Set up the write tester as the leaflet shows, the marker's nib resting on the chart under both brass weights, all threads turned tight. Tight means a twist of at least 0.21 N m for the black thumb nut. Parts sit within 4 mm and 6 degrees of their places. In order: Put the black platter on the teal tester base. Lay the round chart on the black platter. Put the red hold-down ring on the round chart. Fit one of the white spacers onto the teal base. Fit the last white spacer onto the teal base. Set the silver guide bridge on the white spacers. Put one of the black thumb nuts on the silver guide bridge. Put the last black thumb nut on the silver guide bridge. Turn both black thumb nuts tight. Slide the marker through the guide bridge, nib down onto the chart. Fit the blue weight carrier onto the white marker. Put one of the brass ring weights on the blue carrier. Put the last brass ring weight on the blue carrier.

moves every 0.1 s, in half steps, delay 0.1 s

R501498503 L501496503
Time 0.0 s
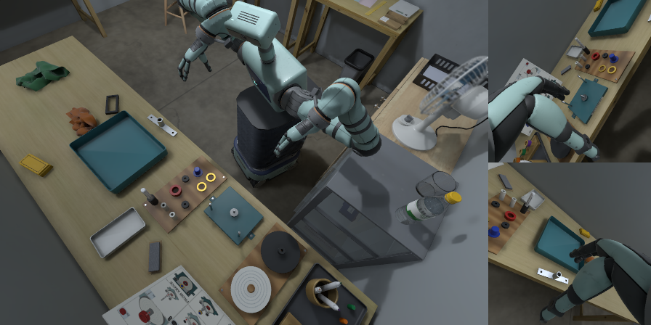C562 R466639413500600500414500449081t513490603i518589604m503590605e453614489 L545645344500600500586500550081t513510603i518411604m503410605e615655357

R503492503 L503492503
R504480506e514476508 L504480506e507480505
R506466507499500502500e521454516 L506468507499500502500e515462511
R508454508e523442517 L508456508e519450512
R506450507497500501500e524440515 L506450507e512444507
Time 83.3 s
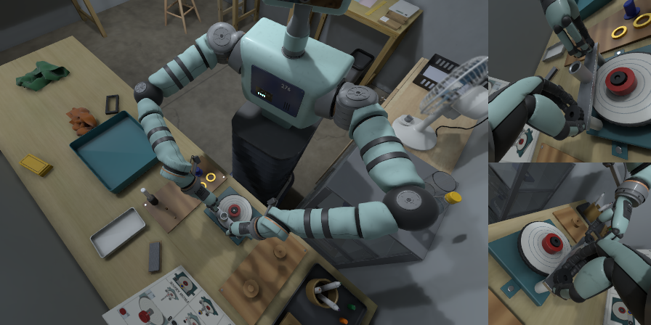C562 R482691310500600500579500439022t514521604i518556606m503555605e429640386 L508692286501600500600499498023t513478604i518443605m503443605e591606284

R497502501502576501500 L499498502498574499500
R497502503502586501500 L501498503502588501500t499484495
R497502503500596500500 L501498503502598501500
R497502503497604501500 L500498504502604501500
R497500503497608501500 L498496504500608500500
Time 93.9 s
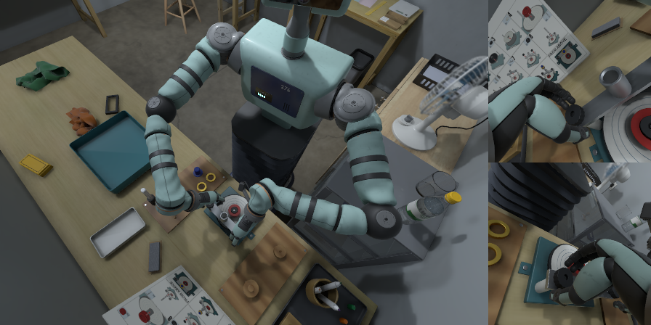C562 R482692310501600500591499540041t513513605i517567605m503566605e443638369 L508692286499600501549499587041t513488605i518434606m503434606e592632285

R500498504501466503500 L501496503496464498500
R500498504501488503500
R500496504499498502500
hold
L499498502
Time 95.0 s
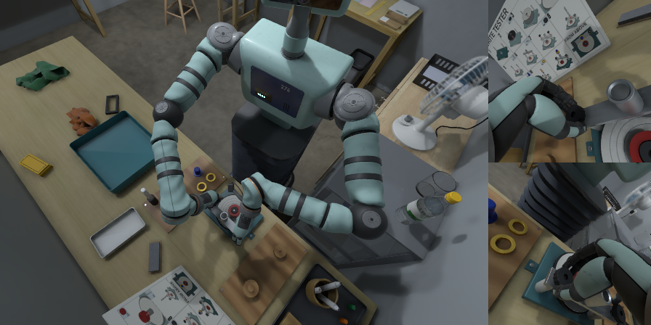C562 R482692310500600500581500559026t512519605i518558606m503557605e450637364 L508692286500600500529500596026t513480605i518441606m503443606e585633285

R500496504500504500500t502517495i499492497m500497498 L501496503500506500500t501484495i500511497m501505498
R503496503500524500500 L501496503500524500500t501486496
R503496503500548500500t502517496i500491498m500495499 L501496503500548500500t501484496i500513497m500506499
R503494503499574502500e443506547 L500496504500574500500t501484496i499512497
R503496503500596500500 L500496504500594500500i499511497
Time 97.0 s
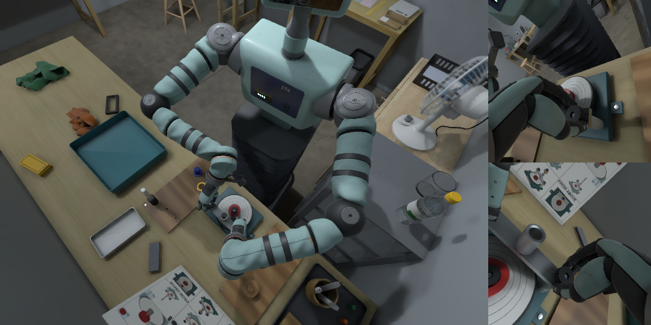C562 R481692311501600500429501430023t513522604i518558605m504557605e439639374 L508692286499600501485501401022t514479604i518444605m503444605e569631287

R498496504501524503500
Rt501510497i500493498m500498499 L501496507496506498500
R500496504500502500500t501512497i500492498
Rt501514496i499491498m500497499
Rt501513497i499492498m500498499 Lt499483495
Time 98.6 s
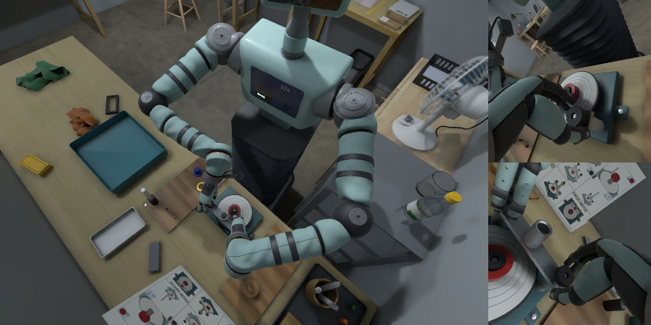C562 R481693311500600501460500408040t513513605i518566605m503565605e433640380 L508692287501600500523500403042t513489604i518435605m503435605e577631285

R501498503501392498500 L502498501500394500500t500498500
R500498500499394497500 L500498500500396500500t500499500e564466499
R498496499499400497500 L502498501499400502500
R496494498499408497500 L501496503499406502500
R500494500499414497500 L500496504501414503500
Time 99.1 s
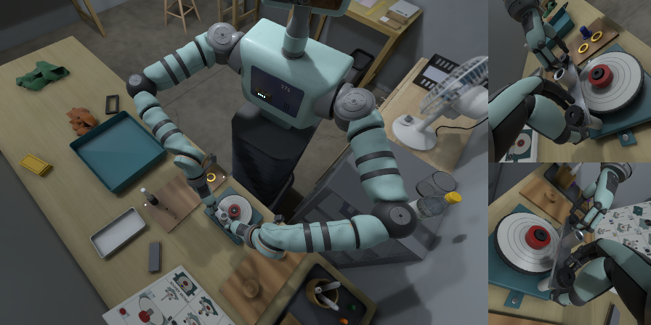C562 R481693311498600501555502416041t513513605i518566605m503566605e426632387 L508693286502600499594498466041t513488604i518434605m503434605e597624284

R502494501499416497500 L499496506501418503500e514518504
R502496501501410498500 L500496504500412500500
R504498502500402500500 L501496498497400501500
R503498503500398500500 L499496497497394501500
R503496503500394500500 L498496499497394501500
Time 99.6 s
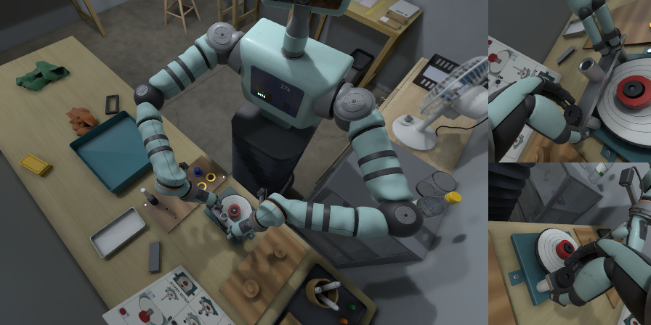C562 R481692310500600500599500486041t513513605i518566605m503566605e434637378 L508693287501600501588499548041t513488604i518434605m503434605e599627285

R501496503500406500500 L497496501497406501500
R501496503499426502500 L499496502498426499500
R501496503499454502500 L501496503499454497500
L501496503499480497500
R500496504501496503500
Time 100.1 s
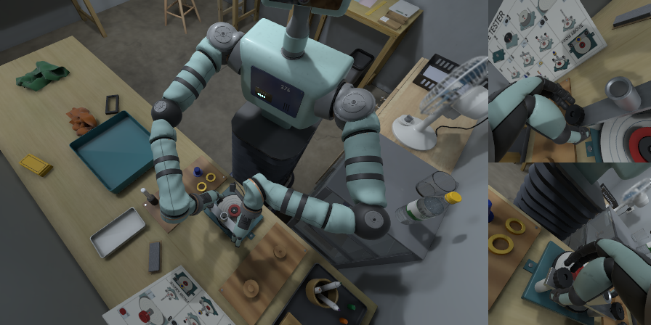C562 R482692310501600500581499558041t513513605i518566605m503566605e450636364 L508692286500600501530500595041t513488604i518434605m503434605e585633285

hold
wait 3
L499498502
hold
hold
Rt500502500 Lt500499500
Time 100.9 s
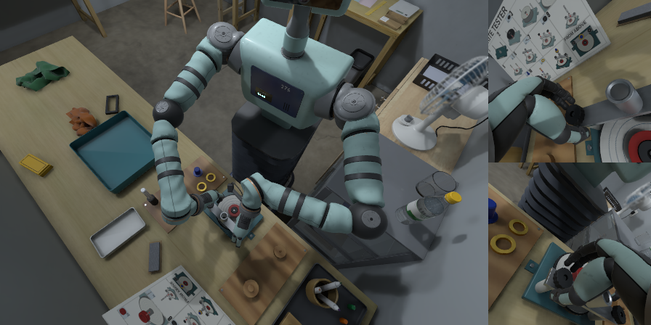C562 R482692310500600500580500560041t513513605i518566605m503566605e451636364 L508692286500600500529500596041t513488604i518434605m503434605e584633285

Rt500508500i499494500m500494500 Lt500494500i500506500m501506500
R499498502500502500500t500513500i499488500m500489500 L499496502500502500500t500488500i500512500m501512500
Ri500488500m500489500 Lt500488500i500512500m500512500
Rt500502499i500500499m500501500e504510500 L501498503500498500500t500498500i500501500m500501500
Rt501507498i500500499m500503500 Lt500495499i499503499m500500499
R502496505500504500500t501513496i499495498m500501499 L501498503500506500500t501488496i499507497m500502498
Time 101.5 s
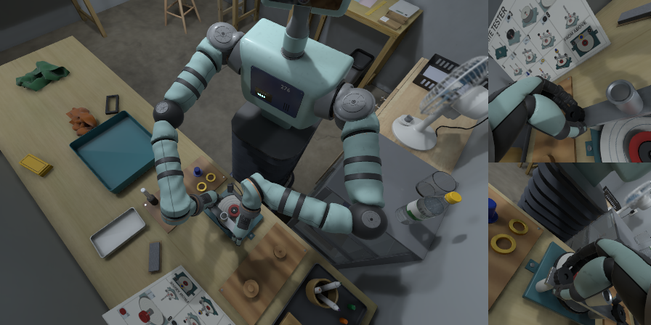C562 R481692310500600500581500559027t512519605i518559605m503559605e451637364 L508692286500600501528499596026t513480605i518441606m503442606e584633285

R501496503500524500500t502516495i500492498m500498498 L501496503499526502500t501485496i499510497m500504498
R503496503498548499500t502518495i500490498m500495499 L501496503499548502500e538490499
R502496505498574499500 L501496503500574500500t501484496i500511498m500505499
R502496505500596500500 L501496503500594500500
R501496503500606500500 L502496505500606500500i500511497
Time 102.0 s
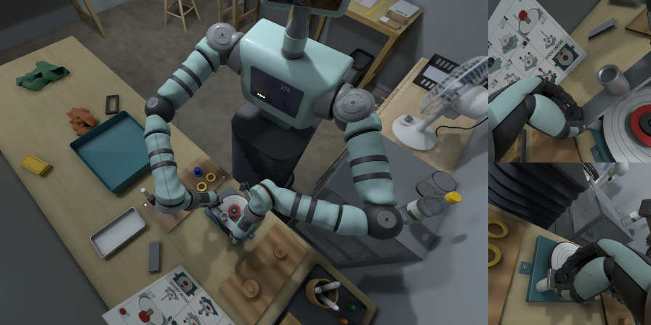C562 R481693310499600500598501519023t511522604i518557605m503557604e442639371 L508693286501600501567499574023t514478604i518443605m503443605e592631285

R501496503498604499500t504517495 L502498505500606500500
R501496503498596499500 L501498503502596501500e502448496
R501496503498586499500 L501498503501586503500
R499498502499584497500 L500496500499584502500
R501498503500588500500 L500496500500590500500
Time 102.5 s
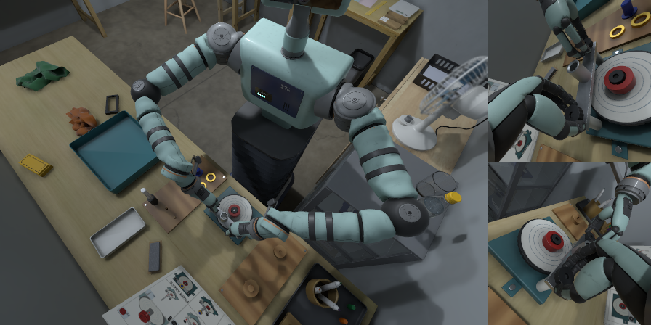C562 R481693310499600500575501434023t512522604i519558605m503557605e428638386 L508693287501600500600499493022t513478604i518443605m503443605e599621284

R501498503500594500500 L499496502500596500500
R501498503500600500500t504515496i499489497m501496498 L500496504502602501500
R499496502500606500500 L500496504502606501500t499484495
R499498502497608501500 L500496504500608500500
R498498504499606502500 L499496506500608500500
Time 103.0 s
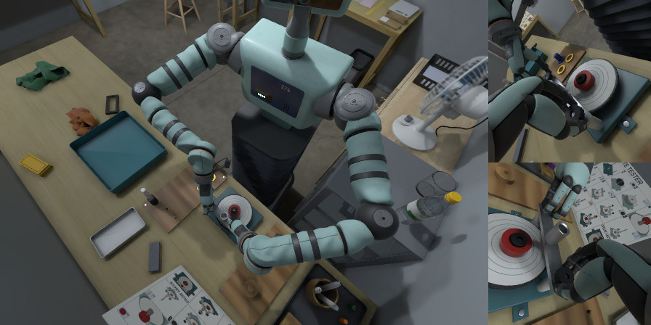C562 R481693311501600501492501400023t512522604i519558605m504557604e428639386 L508693286500600500554500416022t514478604i518443605m503444605e588629284

R498496504501606503500 L499496506500606500500
R499496502501600503500 L500496504498600499500
R498496504501582503500 L500496504498584499500
R498496504501560503500 L499496506498562499500
R498496504501530503500i498490498 L499496506496532498500
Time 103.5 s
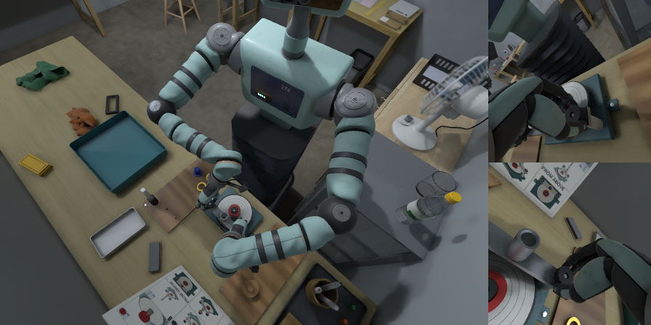C562 R481693311501600500418501442023t513522604i519558605m504557604e442644373 L508693286499600501470501405022t514479604i518444605m503444605e566632287

R498496504499508502500t502512497i498493498m500499500
Lt498483495m501504499
Rt502514497i499492498m500498500
R498496504t501509498i500494499m500498500 L500496504499502497500t498489497i499506498m501502499
R498496504502502501500t500502500i500499500m500499500 Lt500497500i500501500m500501500
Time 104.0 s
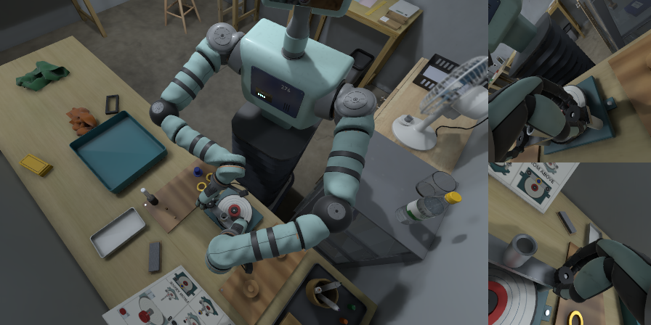C562 R481693310500600500414500449023t513522604i518558605m503557604e444643371 L508693286499600500462500407023t514479604i519444605m503444605e563631288

Rt500499500i500501500m500501500 L498496504498502499500t500501500i500499500m499500500
R498496504500500500500t500499500i500501500m500502500 Lt500501500i500499500m499499500
R498496504500492500500t500498500i500502500m500503500 L500496504498492499500t500502500i500498500m500498500e498496499
R498498504500470500500t500498500i500502500m500503500 L500498504500470500500t500502500i500498500m500497500e518496495
R500498504500444500500t500493500i500506500m500507500e466508533 L501498503500446500500t499506500i500493500m500492500
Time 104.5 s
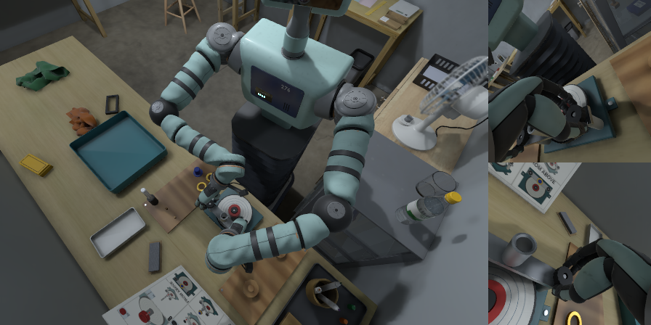C562 R481692311500600501417500445029t513519605i518560605m503560605e444643371 L508692286500600500467500406028t514482605i519441605m503442605e563631288

R501498503498420499500m500505500 L501498503500420500500t499507500m500492500
R502496501499402497500m500504500 L501496503500402500500t499505500i499495500
R502496501500394500500 L504496502500396500500t499502500
R501496503500394500500 L504496502500394500500
R501498503501394498500e463464536 L501498503500394500500e581480498
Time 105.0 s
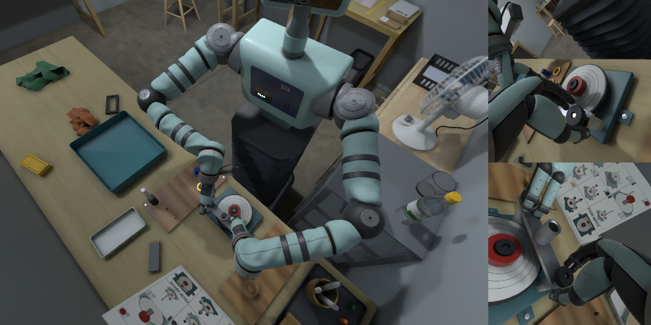C562 R481693311499600501485501401040t513512605i518566605m503565605e432643383 L508693286501600499548499412041t513488605i518435605m503434605e581631285

R499498502501396498500 L499498502500396500500
R497496501499402497500 L500498500499400502500
R500496500500408496500 L502498501499406502500
R501494498501412498500 L502496505499414502500
R500494500499416497500 L501496507502420501500e516510503
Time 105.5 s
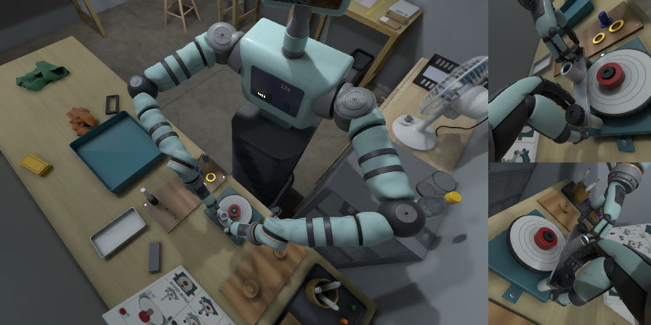C562 R481693311499600501570501429041t513512605i518566605m503565605e426634387 L508693286501600499599499487041t513488605i518434605m503434605e597622284

R501496503499414497500 L498496506502416501500e517554505
R504496502500404500500 L498496499497404501500
R504496502500398500500 L499496497497396501500
R503498503500396500500 L500496500497392501500
R503498503500402500500 L499496502497400501500
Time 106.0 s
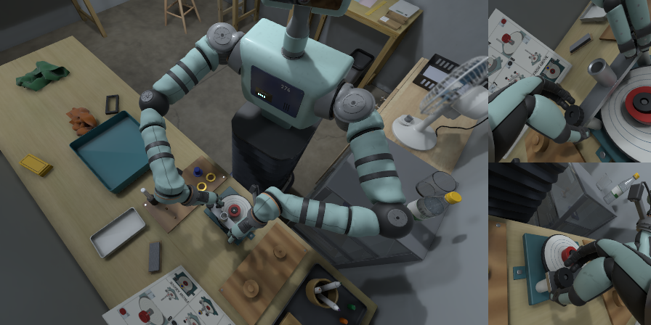C562 R481693310500600500599500510041t513512605i518566605m503565605e436639376 L508693286500600501573499568041t513488605i518434605m503434605e597630285

R501496503499420502500 L499496502498420499500
R500496504499444502500 L499496502498446499500
R500496504501472503500 L499496502498474499500
L501496503499492497500
L501496503
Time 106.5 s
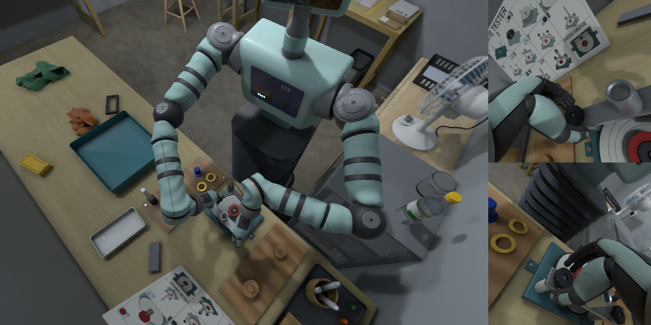C562 R482692310501600500580499560041t513512605i518566605m503566605e450637364 L508693286499600500529500596041t513488605i518434605m503434605e585635285

hold
Rt500506500i500495500m500496501 Lt500494500i500504500m501505500
R499498502500502500500t500512500i500490500m500491501 L499498502500502500500t500489500i500510500m501510500
Rt500512500i500488500m500488500 Lt500487500i500512500m500512500
Rt500504499i500497499m500499499 Lt500496500i500502500m500501500
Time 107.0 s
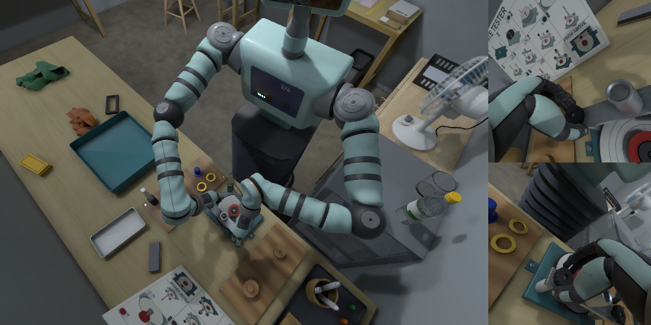C562 R482693310500600500580500559029t513519605i518559605m503560606e451637364 L508693286500600500529500596029t513481605i518440605m504440605e585635285

Rt500509498i499497499m500500499 Lt501491498i500504499m500501499
Rt501515495i499493497m500500498 Lt501484495i499508497m500503498
R500496504500510500500t501517495i499491498m500497499 L501496503500508500500t501483494i499510497m500505498
R502496505500532500500t502518495i500490497m500495499 L501496503500530500500t502482495i499512497m500506499
R503496503500556500500 L501496503500556500500e542488499
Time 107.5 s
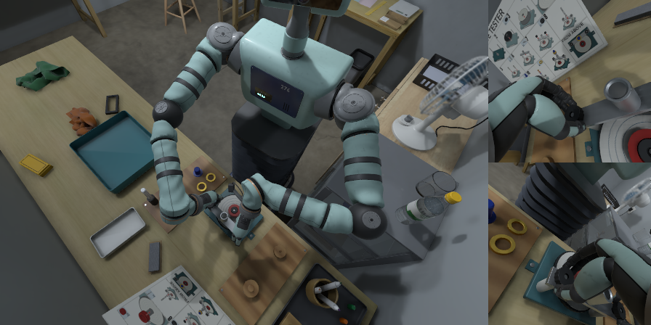C562 R481693310500600501584500554024t512521604i517557605m503558604e450637364 L508693286500600501534499594023t513478604i517443605m503443605e585635285

R503496503499582502500i500490497 L501496503500582500500t501483495i500511497
R500496504497600501500e428506567 L501496503499600502500
R500496504498604499500t504518495 L501498503499608502500
R500496504499602497500 L500498504500604500500
R499496502499596497500 L501496503502596501500e498448495
